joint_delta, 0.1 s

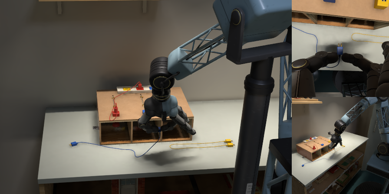R joints 27 21 70 124 130 -48 -13, 549 247 113, 32 -8 -95, -5 -100 7, 6, tips 0 -17 158, 30 105 171, 0 13 160, -30 114 166. Torso joints 381. Base. Camera -853 616 985, 87 -19 -45, -21 -98 2

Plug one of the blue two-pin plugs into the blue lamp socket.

R459568479384548389437494t500502498i500500500m500496498r500501499 B500500500
